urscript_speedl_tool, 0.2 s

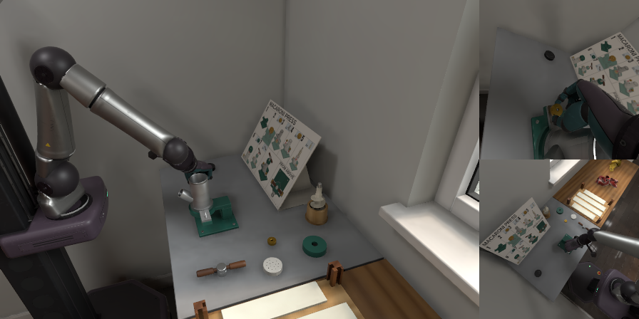R -178 599 852, 0 100 0, 35 0 94, 10, tips 11 29 124, 19 64 126, 6 45 69, -9 41 63, -22 40 57. Base. Camera 700, -3 50 87, 100 5 0

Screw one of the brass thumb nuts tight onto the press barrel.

speedl(in_tool([0.000, 0.000, 0.000, 0.00, 0.00, 0.00]), a=5)
rq_move(255)
set_thumb([-0.007, -0.039, 0.010])
set_index([-0.009, 0.039, 0.010])
set_middle([0.000, 0.000, 0.000])
set_ring([0.000, 0.000, 0.000])
set_little([0.000, 0.000, 0.000])
set_base([0.000, 0.000, 0.00])
